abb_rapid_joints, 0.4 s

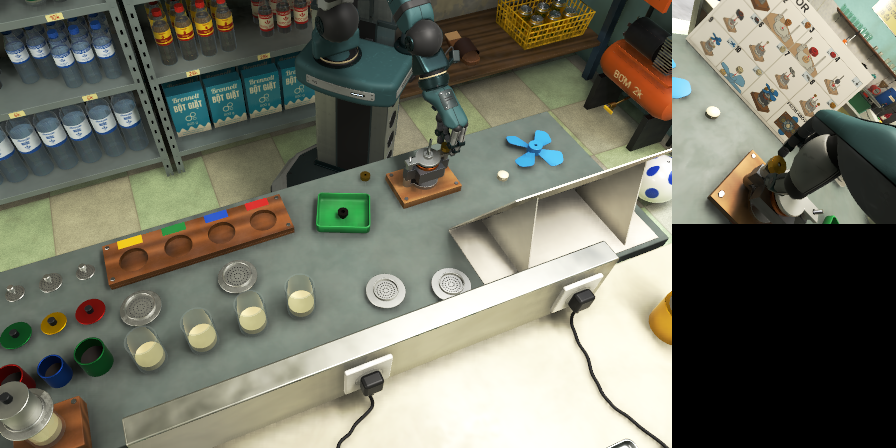R joints -52 6 118 18 -1, 358 406 916, 2 1 -100, 61 80 2, 16, tips 15 26 125, 16 69 126, 6 43 70. Torso joints 471. Base. Camera 1287 560 1784, -56 -26 -79, -42 91 0
MoveAbsJ [-52.0,5.6,118.0,18.1,-0.9], vmax, fine, tool0;
g_MoveTo 15.6;
Set_thumb [14.9,25.6,124.5];
Set_index [15.5,69.2,125.8];
Set_middle [6.4,43.2,70.4];
Set_torso [470.5];
Set_base [0.0,0.0,0.0];

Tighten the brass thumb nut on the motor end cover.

MoveAbsJ [-52.7,5.6,118.2,18.4,-0.8], vmax, fine, tool0;
g_MoveTo 15.7;
Set_thumb [15.0,25.3,124.6];
Set_index [15.4,69.6,125.8];
Set_middle [6.4,43.3,73.4];
